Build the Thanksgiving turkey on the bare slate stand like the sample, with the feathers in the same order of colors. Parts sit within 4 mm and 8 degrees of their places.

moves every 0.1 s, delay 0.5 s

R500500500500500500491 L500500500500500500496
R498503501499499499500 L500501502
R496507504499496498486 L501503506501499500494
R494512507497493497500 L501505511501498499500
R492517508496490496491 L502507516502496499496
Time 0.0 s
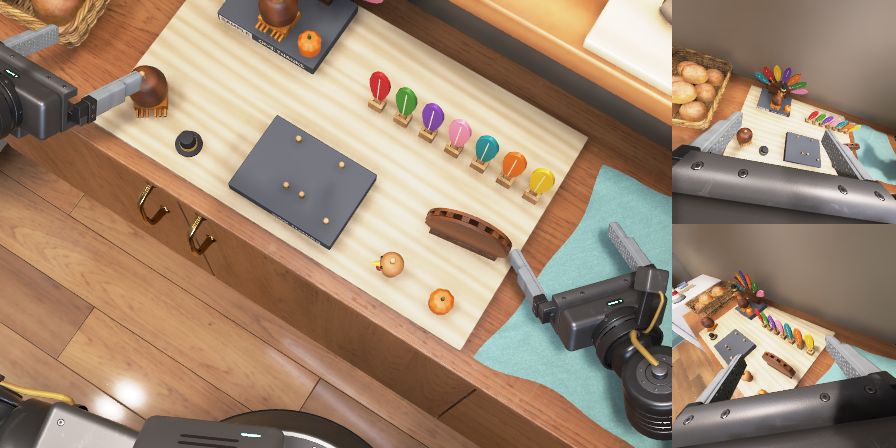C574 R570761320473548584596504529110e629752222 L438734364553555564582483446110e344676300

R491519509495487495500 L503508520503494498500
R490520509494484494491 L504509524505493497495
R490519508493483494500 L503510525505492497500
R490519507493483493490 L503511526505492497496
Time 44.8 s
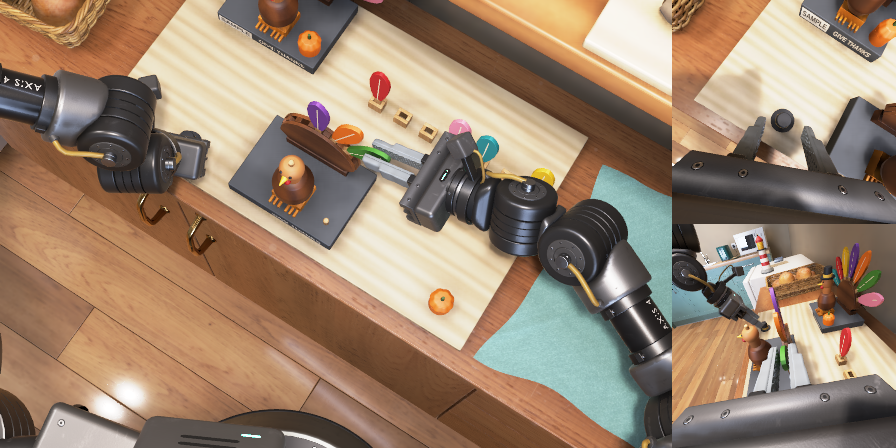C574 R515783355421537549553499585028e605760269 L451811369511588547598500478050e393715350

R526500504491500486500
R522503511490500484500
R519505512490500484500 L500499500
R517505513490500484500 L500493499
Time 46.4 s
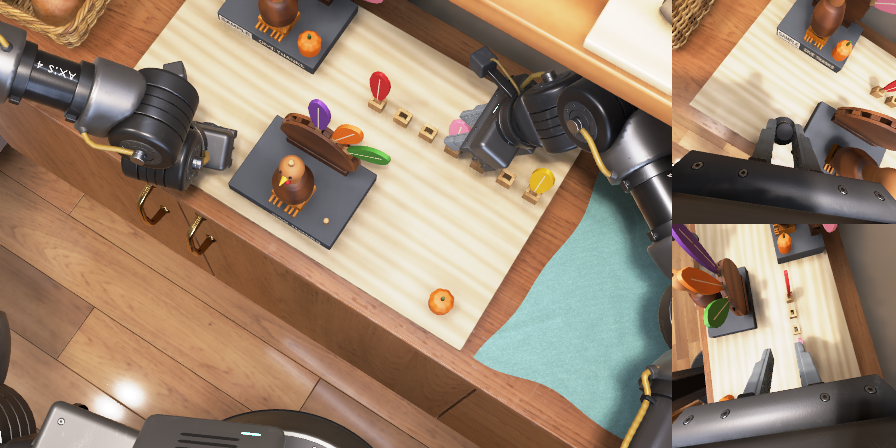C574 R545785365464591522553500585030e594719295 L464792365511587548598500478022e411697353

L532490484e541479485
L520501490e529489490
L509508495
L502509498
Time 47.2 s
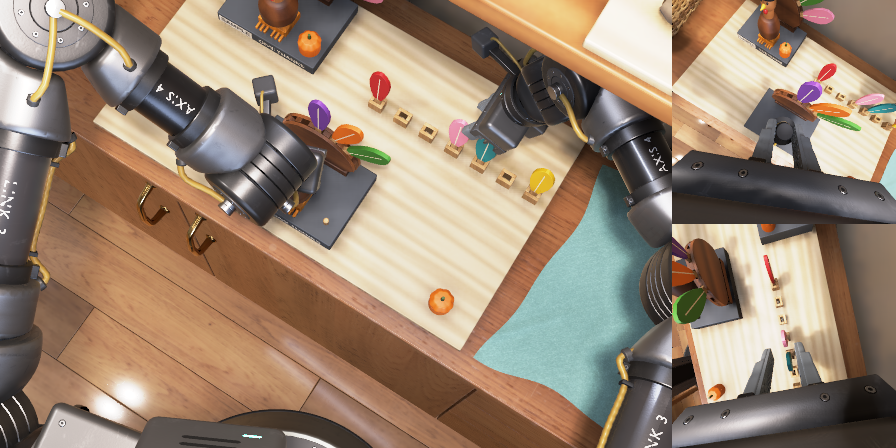C574 R550786367472594519554499584030e590714297 L490776352510587548598500478022e445677345

L500501500499500500500
L500502500
L500504500
L500504500
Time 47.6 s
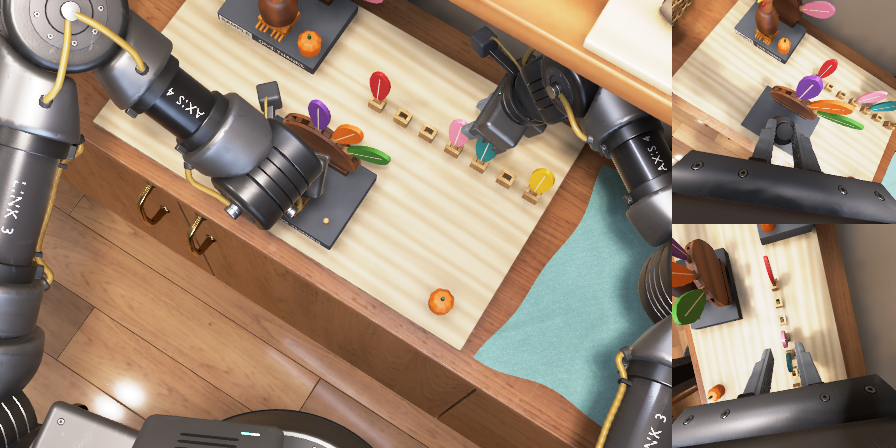C574 R550786367472594519554499584030e590714297 L490778352510587548598500478022e445678345

L500505500
L500505499
L500506499
L500506500
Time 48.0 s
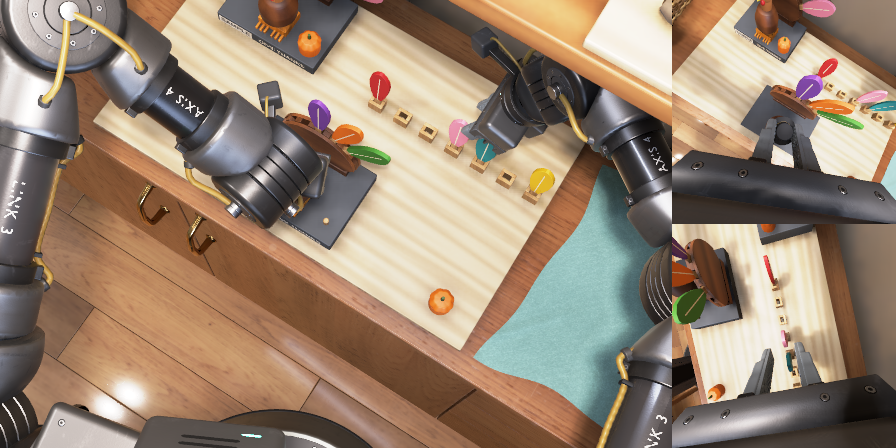C574 R550786367472594519554499584030e590714297 L490778352510588547598500478022e445679346

L500504500
hold
hold
hold
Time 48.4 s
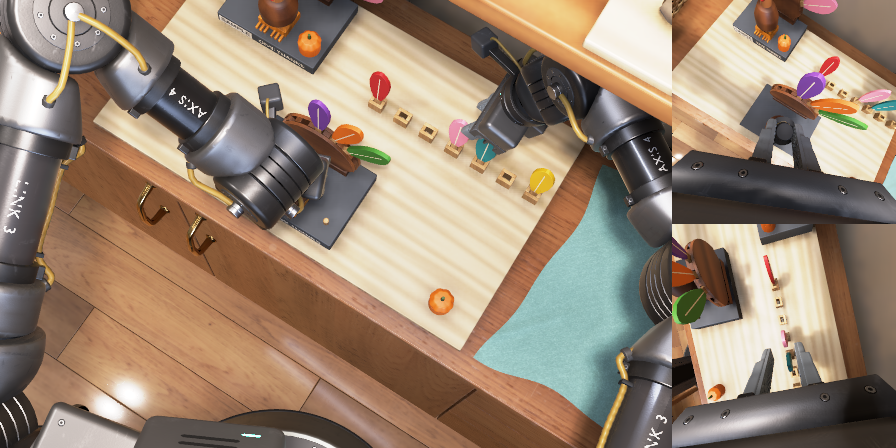C574 R550786367472594519554499584030e590714297 L490780352510588547598500478022e445680346

hold
R498507501 L500500500500500500527
R495515503499500501500
R492523504
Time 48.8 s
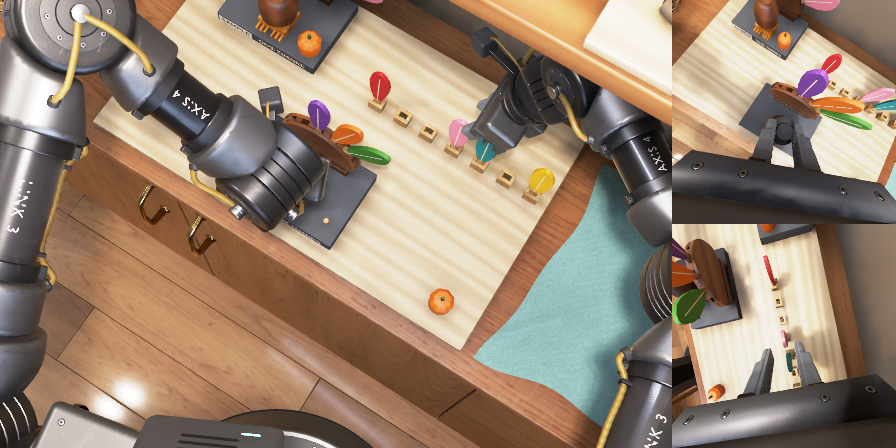C574 R550786367472594519554499584030e590714297 L490782352510588547598500478022e446682347

R491527506 L500499500
R492525505 L500492500
R494518503500500500470 L501485500500502500500
R497508501 L505478501500507500500
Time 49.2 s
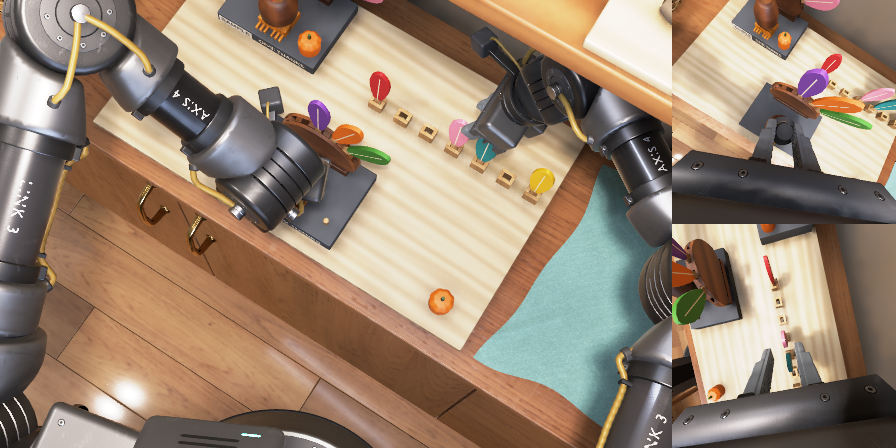C574 R549788367472594519554499584030e588716298 L490782352510588547598500478025e446682347

L511475501500512500500
L515474503500516501500
L517477505499519501500e480487498
L518479507499520501500
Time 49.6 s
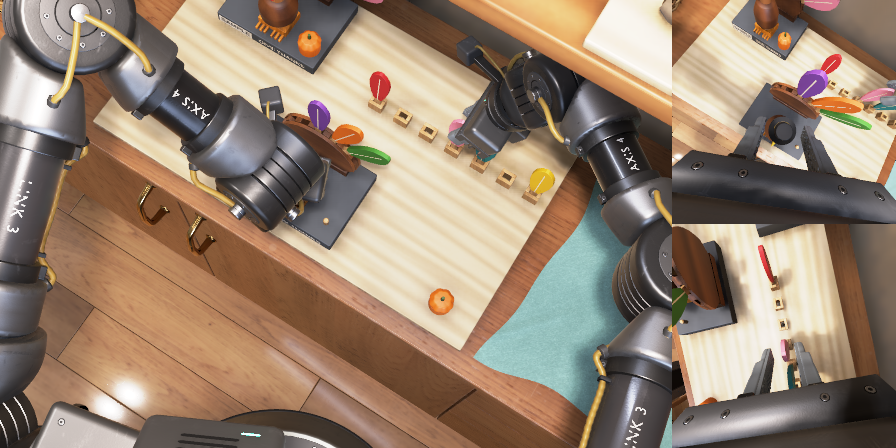C574 R546797369471594518553501584030e584720300 L490781352510588547598500478049e446681346

R500499500 L518482507500520500497
R500492500 L517484507500519500500
R500484499 L516486509500519500495
R498478497502500503500 L515489510500520500500
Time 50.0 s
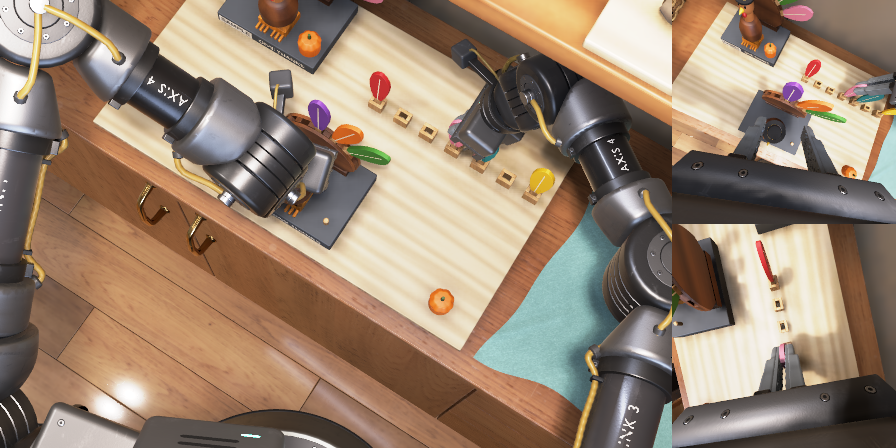C574 R546799370471594518553500584005e583721300 L495770353518588544592501461049e438673345

R496478493504499506500 L514492511500520501500
R493484489507499511500 L513496513500519501500
R491492485509500515500 L513499514499519500496
R490498484510500517500 L509503515499520500500
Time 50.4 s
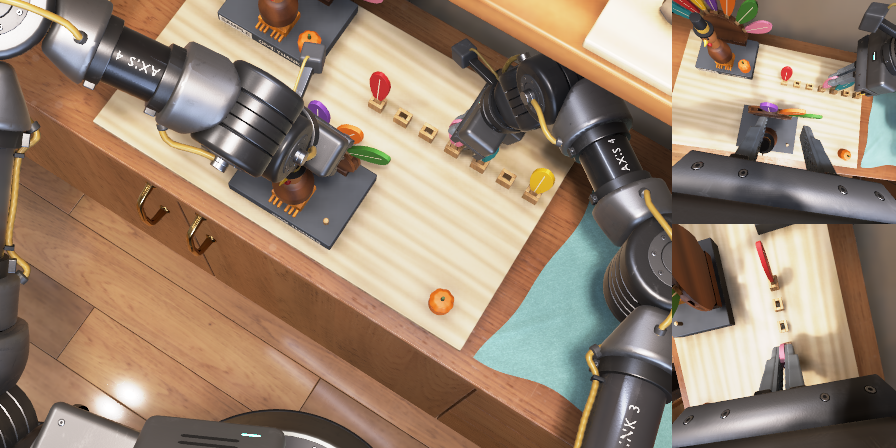C574 R546797370471594518554500584005e584720300 L502763356528588537578501438044e430672346

R490498486510500517500 L506506516500520501500
R490498487510500517500 L503508516500520501500e495510504
R491499487511500517500 L501510515500519500497e496508503
R491499487511500517500 L500511514500519500500e497509503
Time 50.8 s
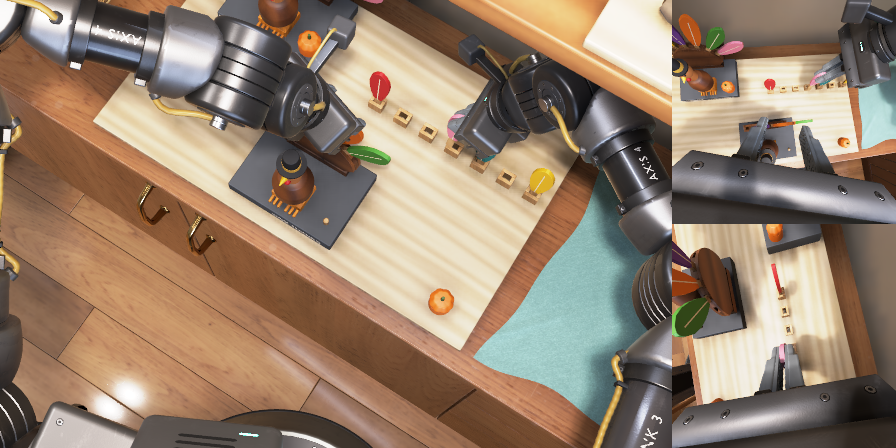C574 R543789367461589524553500585005e597722292 L507760361536589528558502419040e425676347

R491499487511500517500 L500512513500520501500
R492498488511500517500 L499513512500520501500
R492498488511500517500 L497514512500519500496
R491498488511500517500 L496515513500519500500
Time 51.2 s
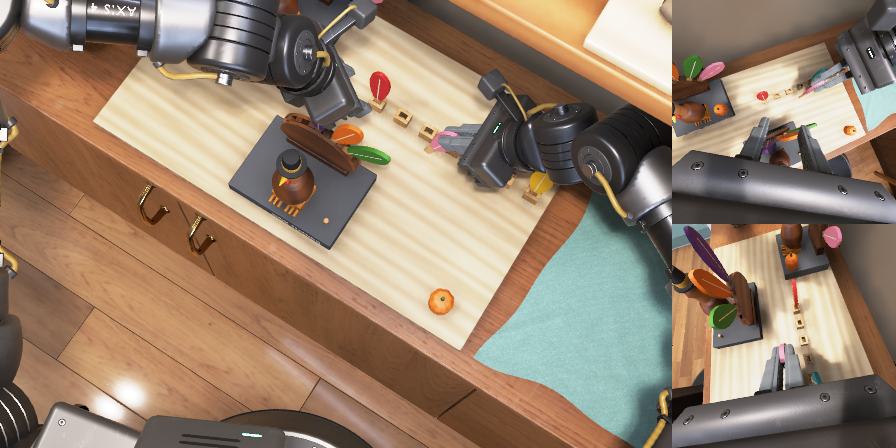C574 R540789362445576534553500585005e606732283 L510763367541589517536501407040e423679349

R490499487510500517500 L495515513500519500500
R490500487510500517500 L495515514500519501500
R490500486511500517500 L495516514500519501496
R490501487510500515500 L495518515500519501500
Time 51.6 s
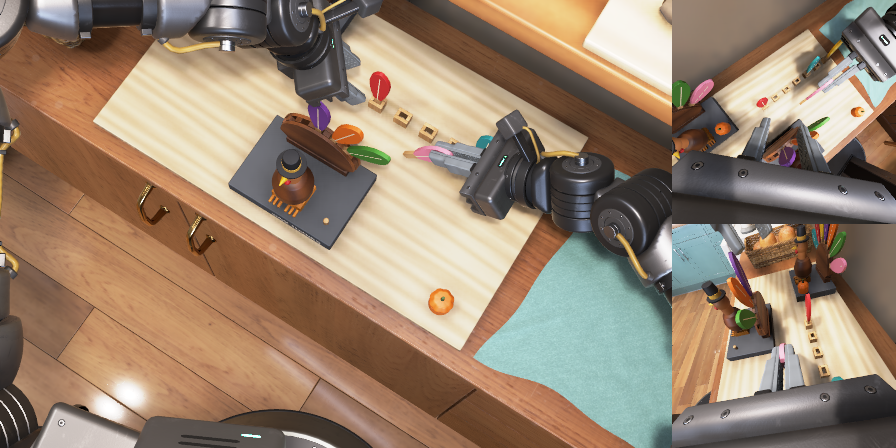C574 R536788356428552546553500585005e614748267 L510768373544590504506501400033e424684350

R489502489508500513500 L494518516500519501500
R487504496506500509500 L494518517500517501500e524519501
R488505501503500505500 L495516518500515500500
R492503503 L497513516499511500500
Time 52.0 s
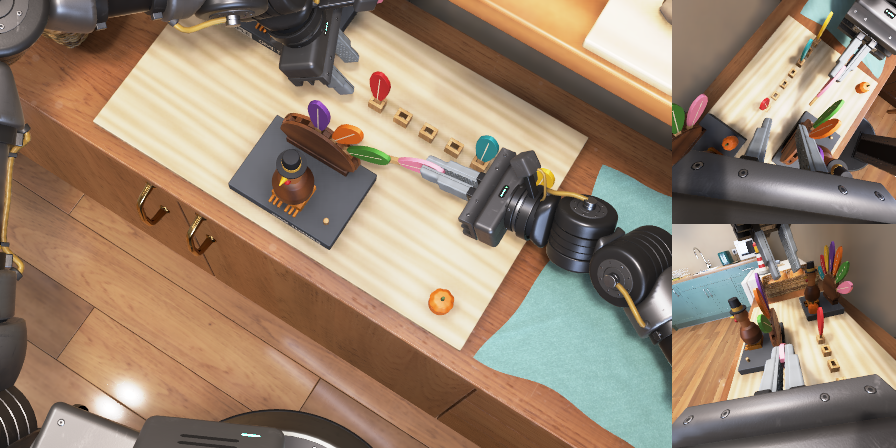C574 R533787351419530551553500585005e615757259 L508774378543590493483501402033e426688351

L499507513500507501500
L501502507501504501500
hold
L500500499
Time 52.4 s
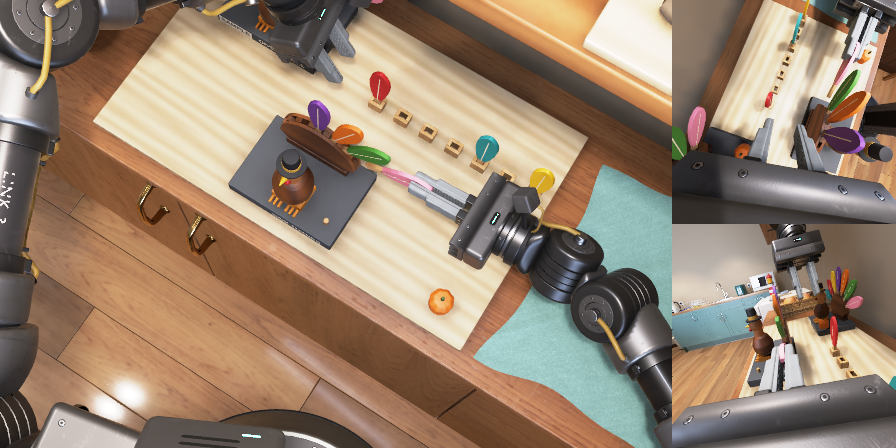C574 R528789347416508553553500585005e610768252 L506781385538591481455500411029e438696352

hold
hold
R499500501
R498501501501499501500
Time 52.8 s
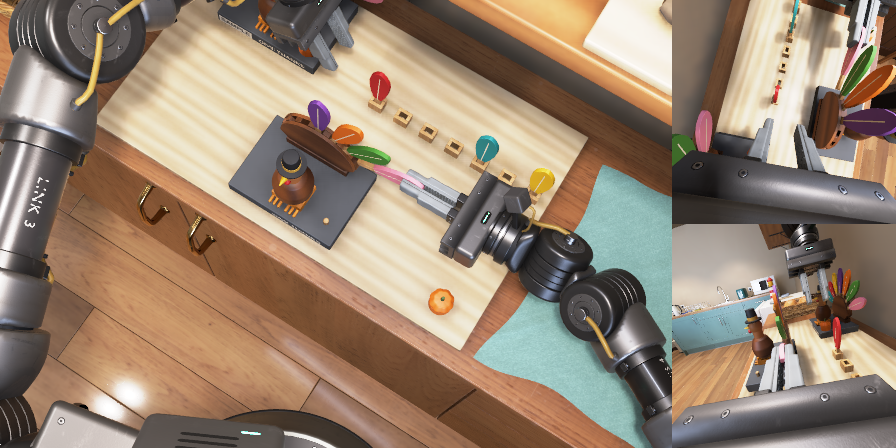C574 R527789348416507553553500585005e609769253 L505784390536591477447500415029e443699351

R497501502
R496502503
R496502503
R496502502
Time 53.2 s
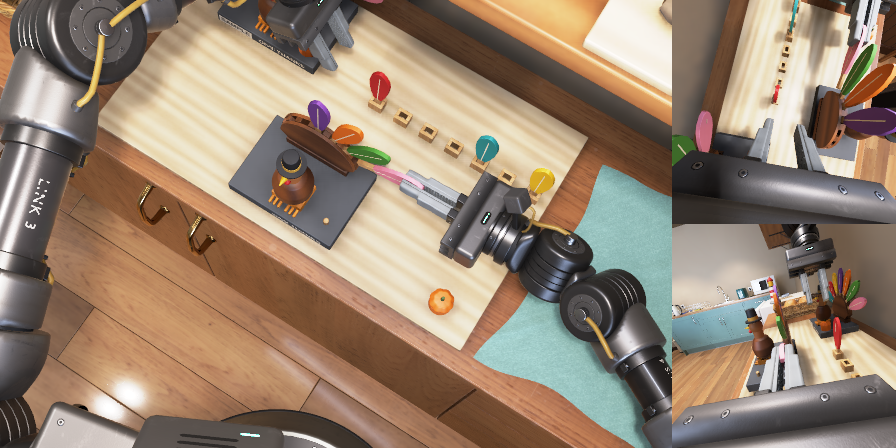C574 R526789348416507553553500585005e609769253 L505784390535591478447500415029e443699351

R496502502
R495502502
R495502503
R495502503
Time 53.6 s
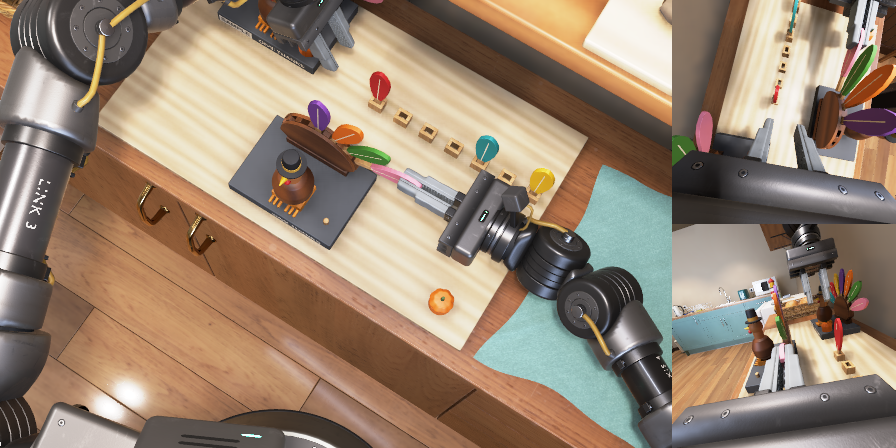C574 R525790349415506552552500585005e608769254 L505784389535591478447500415029e443699351

R496501503
R496501502
R496502502
R495502503
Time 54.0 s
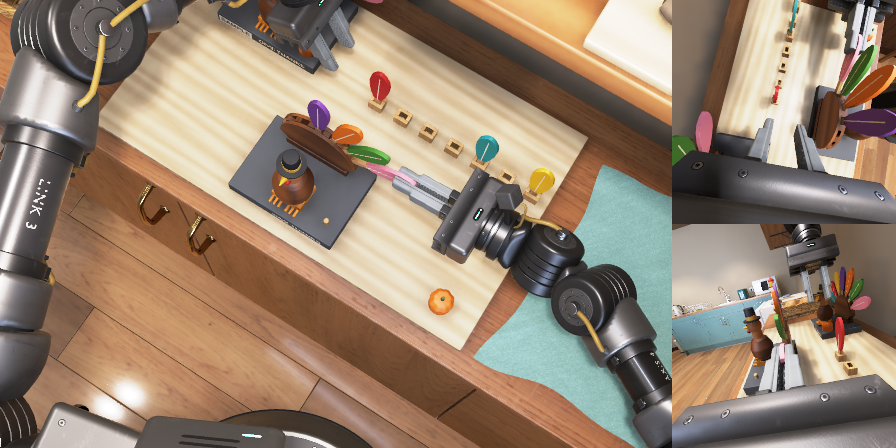C574 R524791350415506552552500585005e607770255 L505784389535591478447500415029e443699351

R496501502
R498500501
R500500500
hold
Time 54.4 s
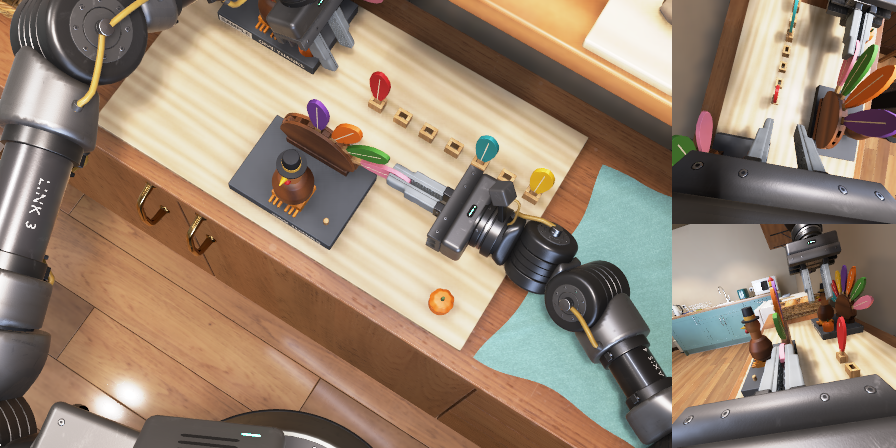C574 R522791351415506552552500585005e605770257 L505784389535591478447500415029e443699351

hold
hold
hold
hold
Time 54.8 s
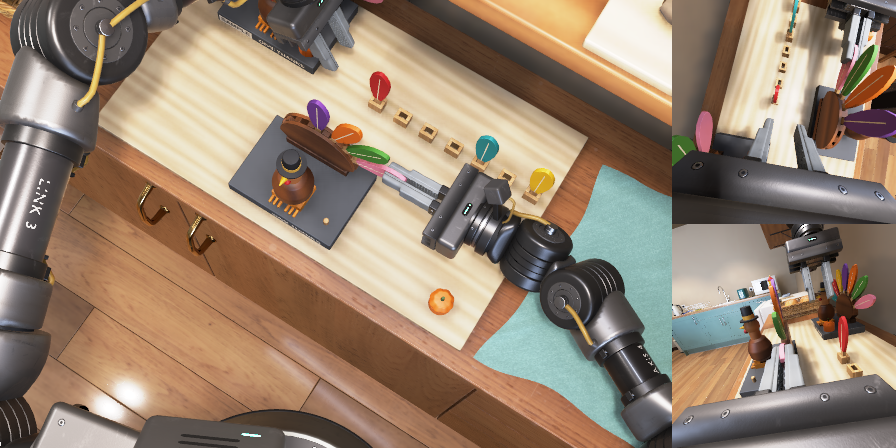C574 R521792352415506552552500585005e604771257 L505784389535591478447500415029e443699351

hold
hold
hold
hold
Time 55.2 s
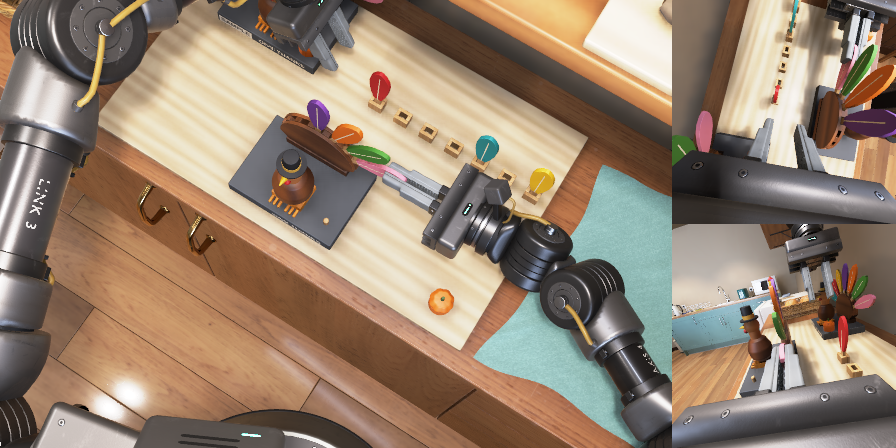C574 R521792352415506552552500585005e605771257 L505784389535591478447500415029e443699351

hold
R499499500500500500525 L506503499
L514507498
L524513496e524519495
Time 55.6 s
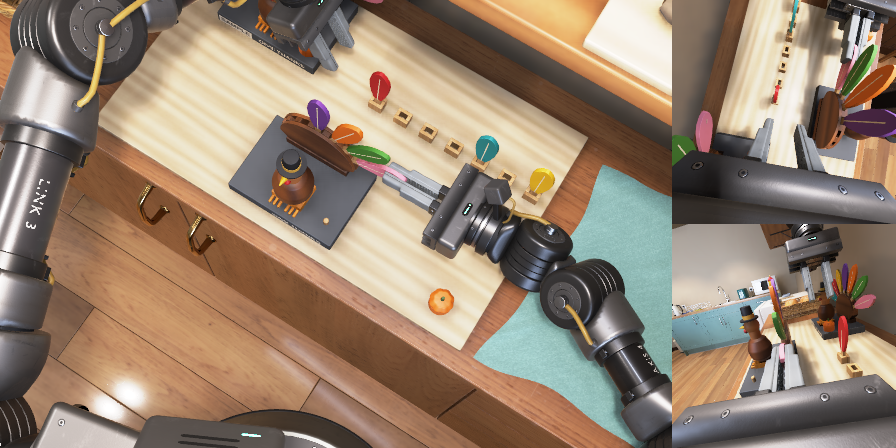C574 R521792352415506552552500585005e605771257 L505784389535591478447500415029e443699351

R501500499 L530516496
R507500496500501500500 L529523494
R513500492499502499500 L522526494
R517501487496504496500 L513524494
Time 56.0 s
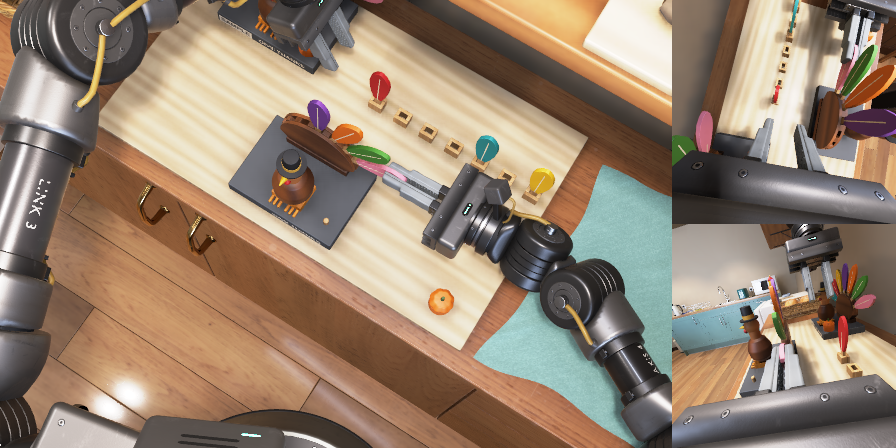C574 R521792352415507552553500585005e605770257 L507785389535591478447500415029e446700351

R517503484492507493500 L507517496501500499470
R515505482489509491500 L503509497
R512506480488510491506 L501503499500500500500
R507507480488511490500
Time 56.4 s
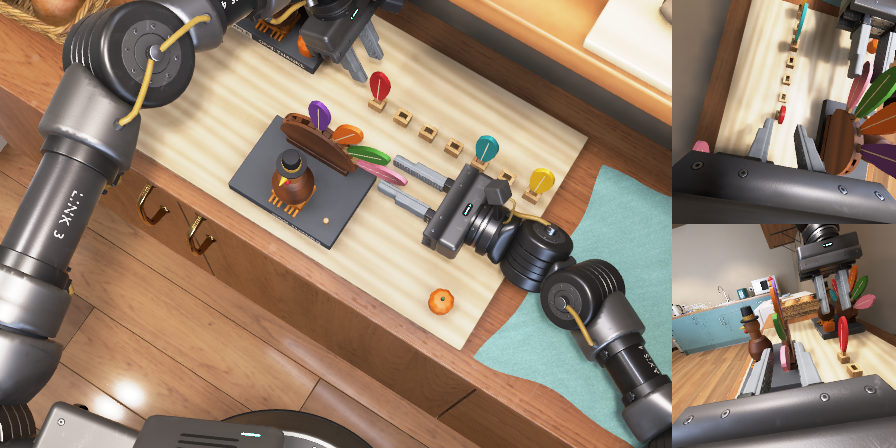C574 R523792351416507553553500585030e606770255 L518793387535591477447500415029e457710348

R503508480487511490510
R498507482487511490500
R496507483487511490506 L499499500
R493508484487510489500 L499491500
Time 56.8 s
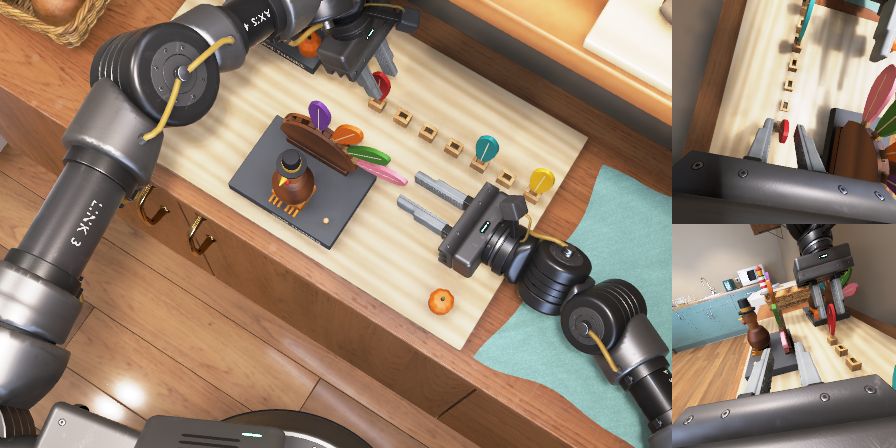C574 R529793344423521560562504579030e614767247 L520799386536591478447501416017e459714347

R492508485487510489505 L498483500500500499500
R490506485487511489500 L491474499498500497500
R489507484487511490506 L482471498496500494500
R487506485487511490500 L470474497493500489500
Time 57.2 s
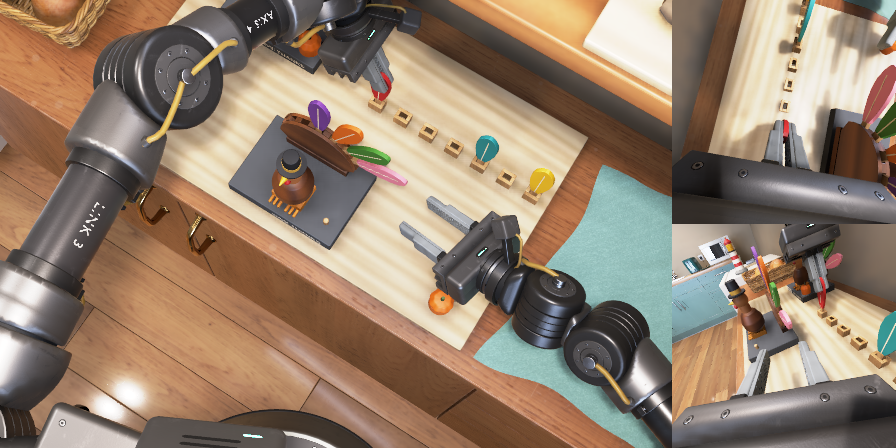C574 R530796337435540565573507568041e617765245 L521799386535591477446500416005e459714347

R486507485487511489500 L462480496490500485500
R486506485488510490500 L460484496488500482500
R488505485490508491500e464463562 L463487496488500482500
R492505486492506493500e467463551 L465488495488500482500
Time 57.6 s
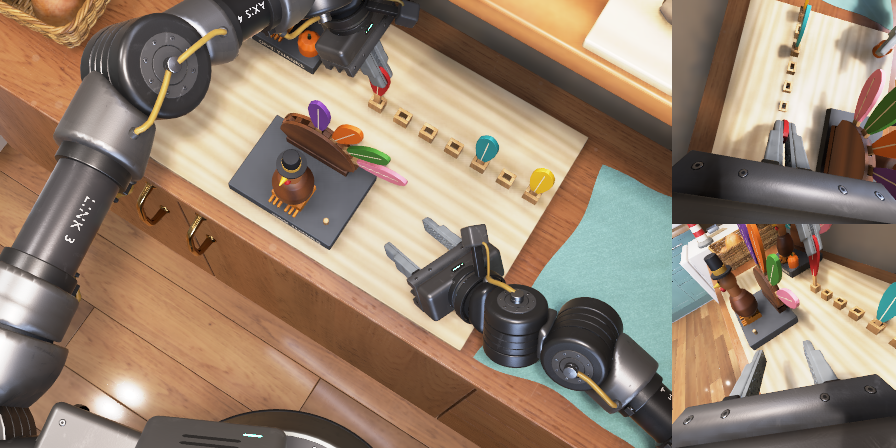C574 R527799331452560564583507555052e615763252 L520793386537590477447500415005e455709348

R497503488494505495500e474469537 L466488494489500482500
R499503492e484482520 L464488495489500482500
R500501497e493491508 L463488494489500483500
Re498497502 L462490494490500485500
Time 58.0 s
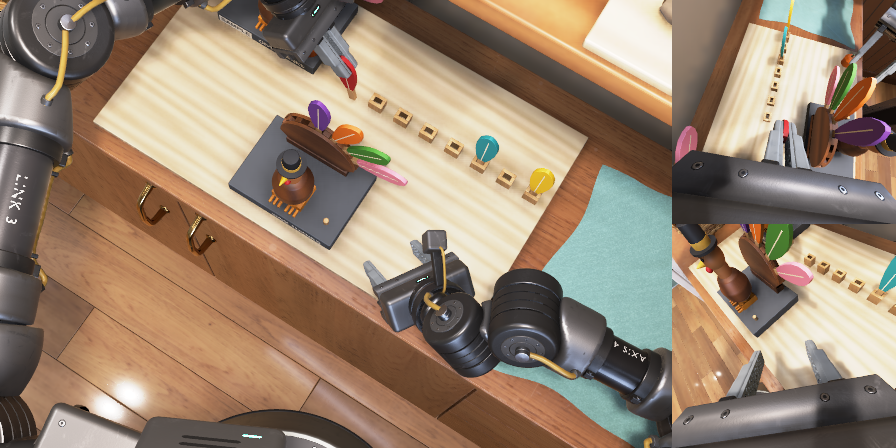C574 R521802324472577558592503540058e602751278 L504783384555576466447500415005e426707354

L463493494491500486500
L476499493494501490500
L490505493
L500505495499500499500
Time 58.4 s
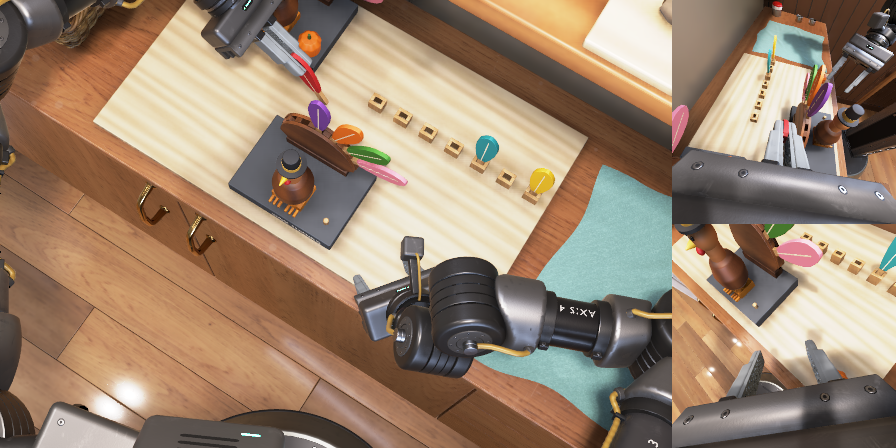C574 R520803320480581554594500535058e595743288 L490779382572554456447501415005e406715353

hold
hold
L500500500
hold
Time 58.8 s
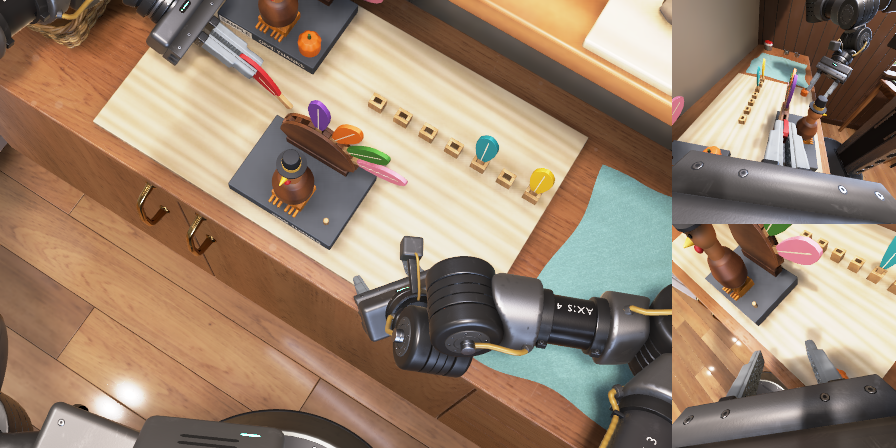C574 R520803320480582554594500535058e595743288 L478777379579536451447501415005e397721350

L501501499
L503503498
L503504498
L503504498
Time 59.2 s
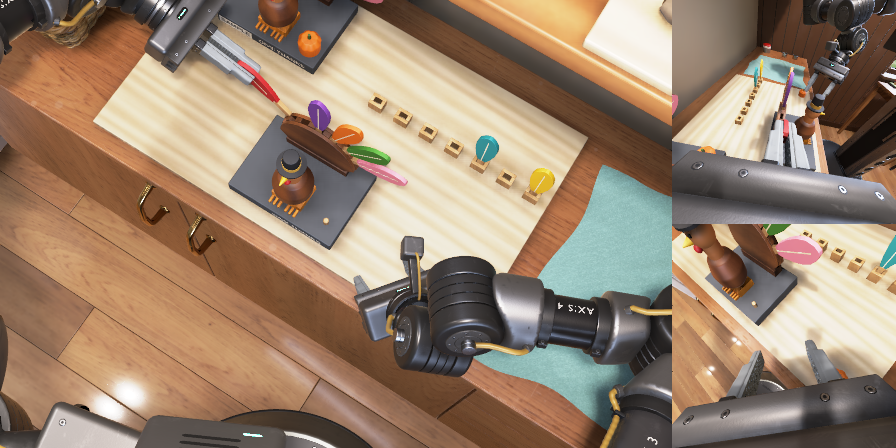C574 R520803320480582554594500535058e595743288 L478778378579536451447500415005e396721350

L503503498
L503503498
L503503498
L503504498
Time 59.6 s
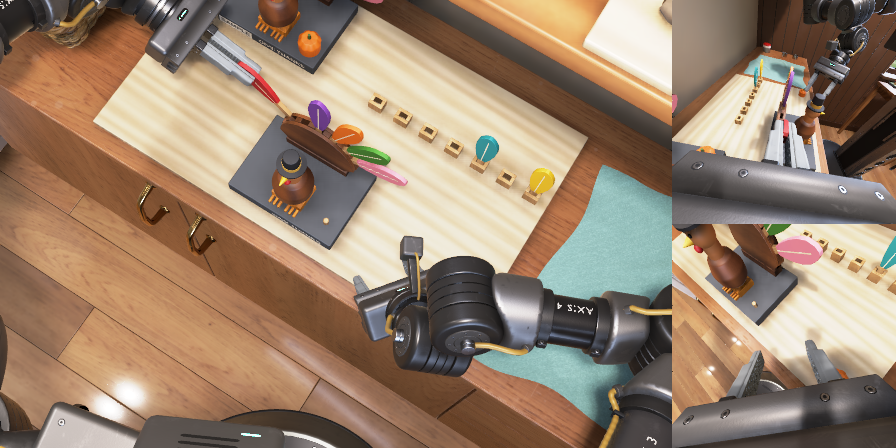C574 R520803320480582554594500535058e595743288 L478779378579536451447500415005e396722350

L504504497
L504504498
L503504498
L503504498
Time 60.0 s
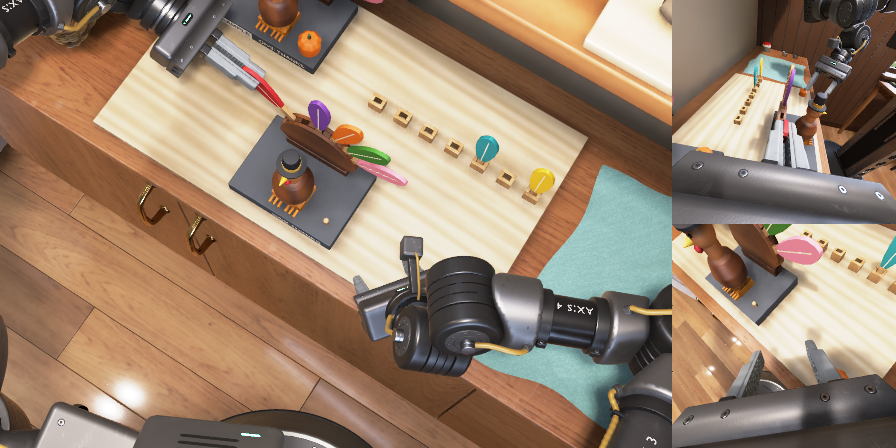C574 R520803320480582554594500535058e595743288 L479780377579536451447500415005e397723350

L503503497
L503503498
L502503499
hold
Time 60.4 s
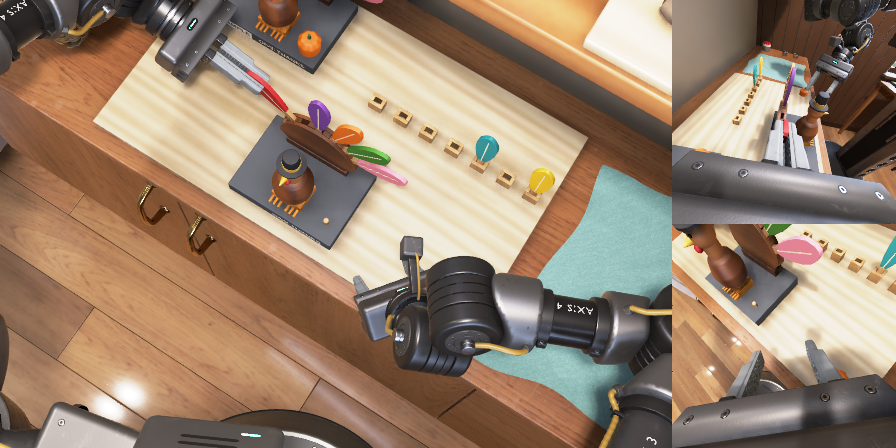C574 R520803320480582554594500535058e595743288 L481782377579536451447500415005e398724350

L501501499
hold
hold
L500500500
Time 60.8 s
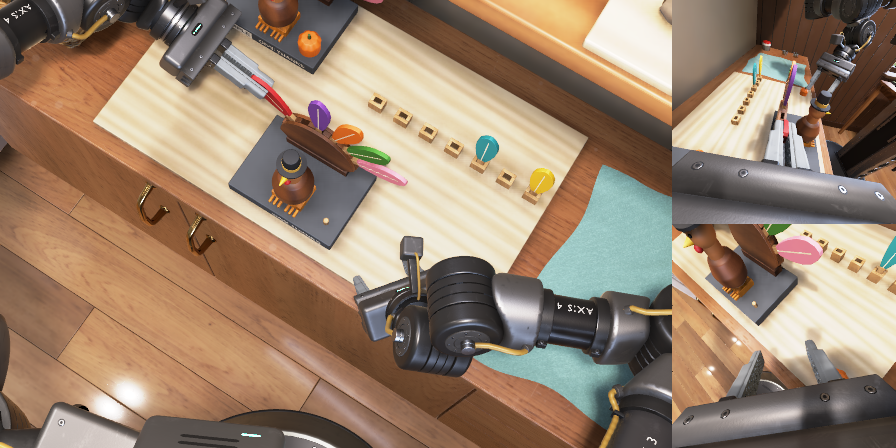C574 R520803320480582554594500535058e595743288 L482783376579536451447500415005e398725350

hold
hold
hold
L500500500500500500525
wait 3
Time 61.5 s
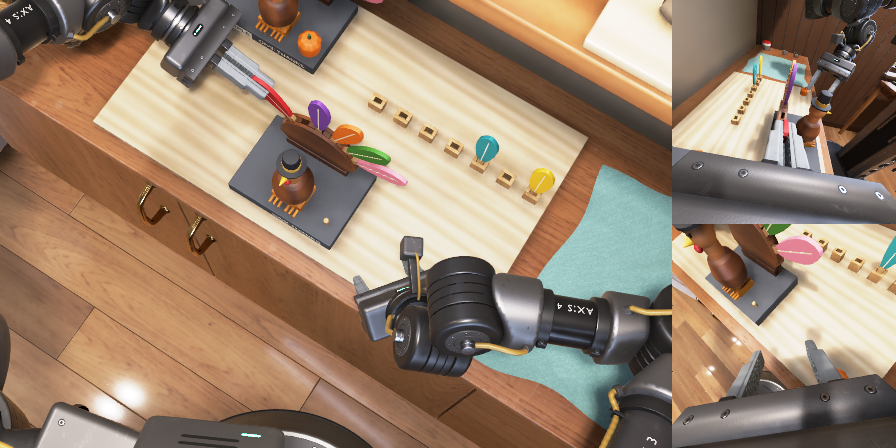C574 R520803320480582554594500535058e595743288 L482783376579536451447500415005e398725350

hold
hold
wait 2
L498499501
L493496504
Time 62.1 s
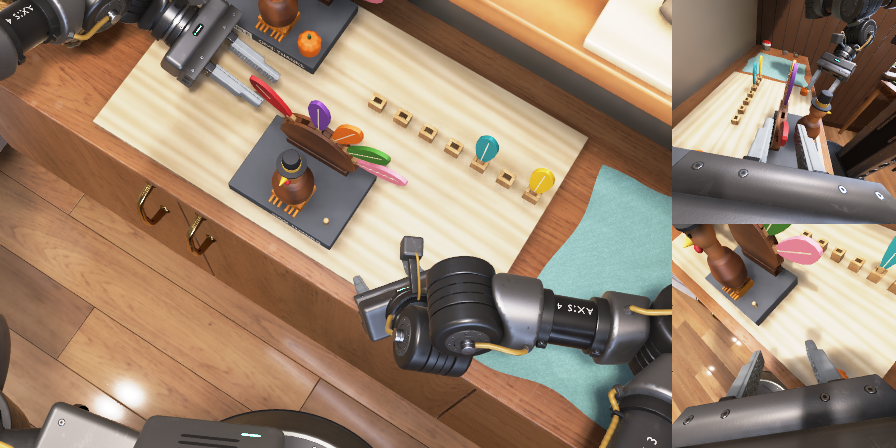C574 R520803320480582554594500535058e595743288 L482783376579536451447500415030e398725350

L485493509
L477489515500500501500
L478487521501500502500
L494488526503499505500
L516492524504497509500
L538498514505496511500
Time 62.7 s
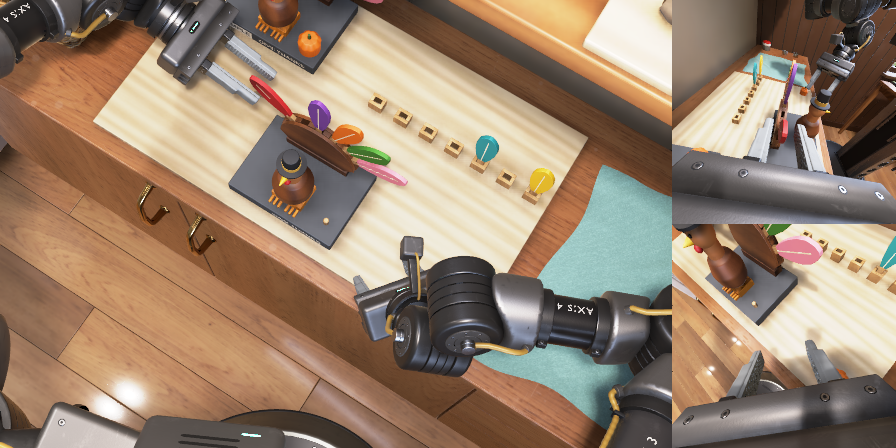C574 R520803320480582554594500535058e595743288 L480782377579536451447500415030e398725350

L549505502506496513500
L552509493507495514500
L551509489508495515500
L549509487508495514500
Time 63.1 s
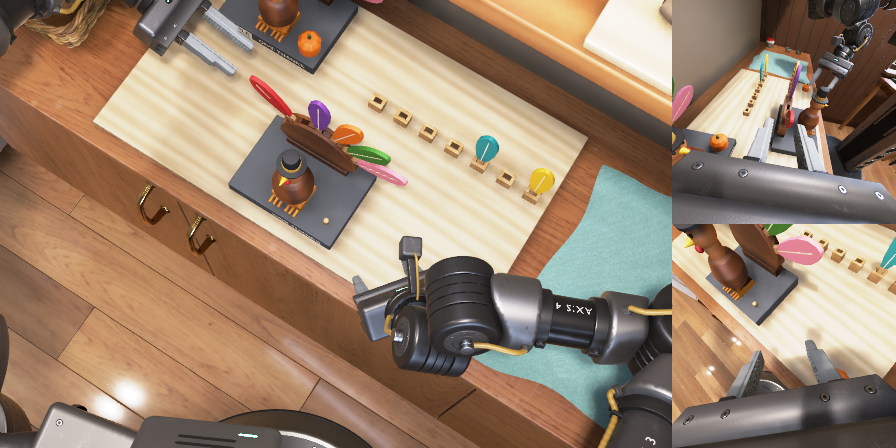C574 R520803320480582554594500535058e595743288 L476778387578543454449500414030e403718352

L550509485507495515500
L548509483507494515500
L548508481507495514500
L547508480507495512500
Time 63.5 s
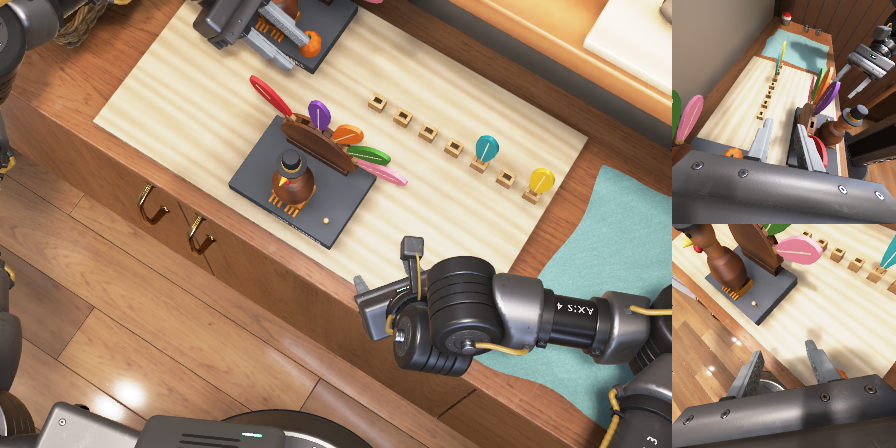C574 R520803320480582554594500535058e595743288 L496781386570560463455498411030e414713354

L545507481506496511500
L540505484505497509500
L534504488503497507500
L525503492502498504500
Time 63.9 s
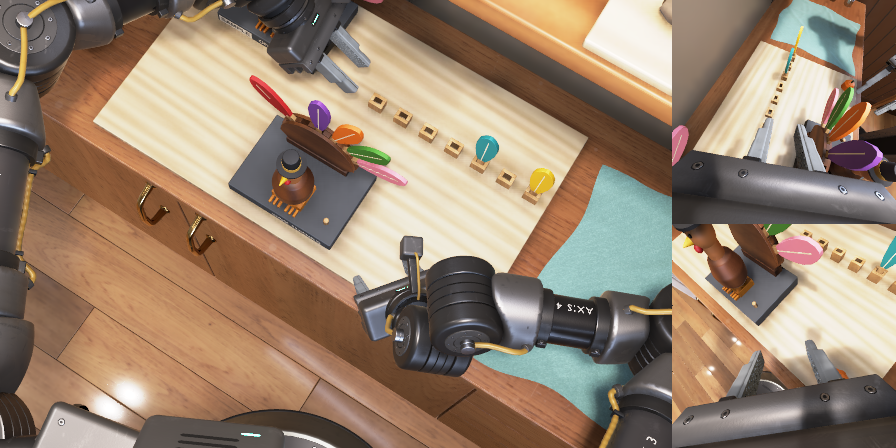C574 R520803320480582554594500535058e595743288 L516784379559577474462498408030e430708354

L516502495501499502500
L507500498501500501500
hold
hold
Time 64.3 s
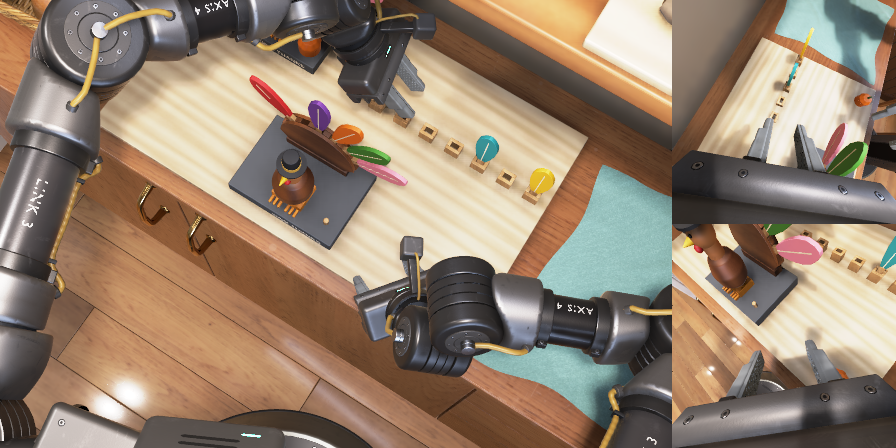C574 R520803320480582554594500535058e595743288 L533787373549585482466500406030e448706351

hold
B500500497
B500500485
B500500466
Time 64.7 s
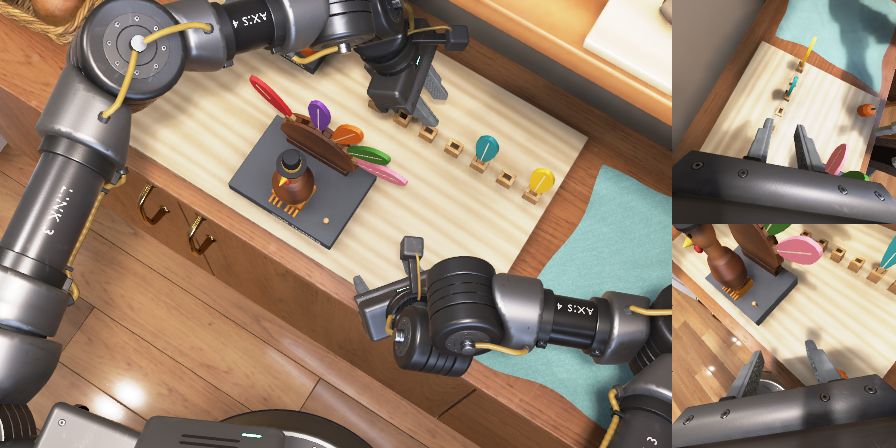C574 R520803320480582554594500535058e595743288 L537787372547587484467500406030e453706349

R501500499 L502500498 B500500449
R503500498 L504500498 B500500441
L503500498 B500500443
B500500452
B500500469
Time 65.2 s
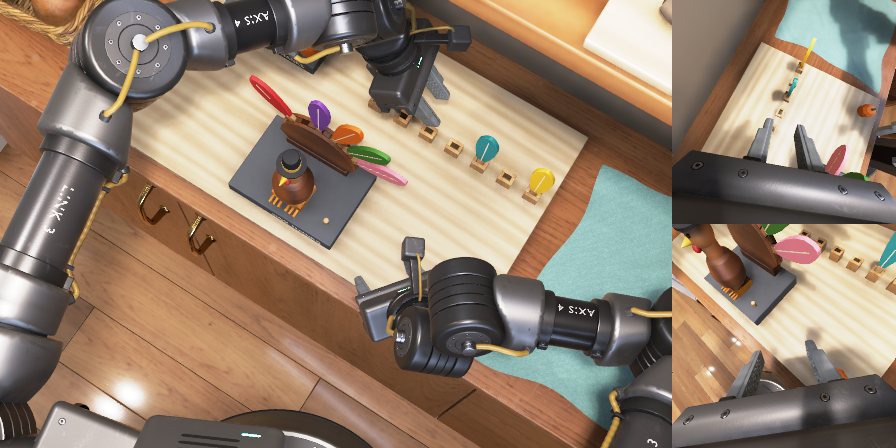C574 R522803319481582554595500532058e598743283 L541787370547587482464500407030e458706350

hold
R498500502 L497500502
hold
hold
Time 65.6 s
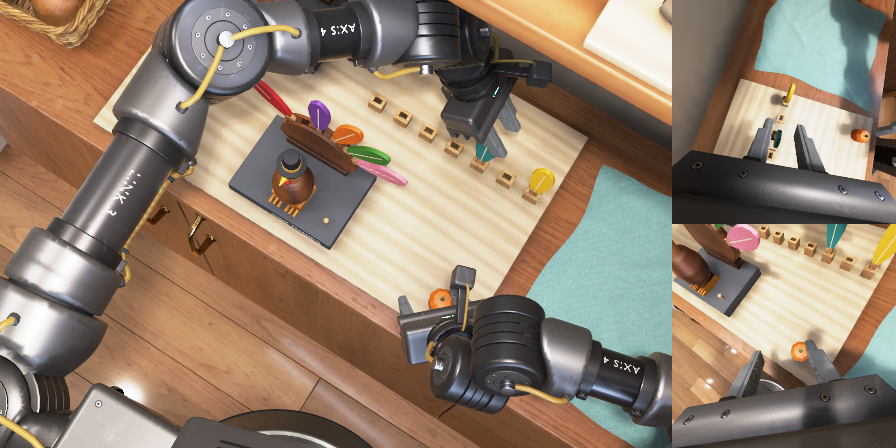C574 R539803309490582557599500517058e607743262 L566787357543587475449500414030e480706351

hold
L504506498
L507513497
L510521494
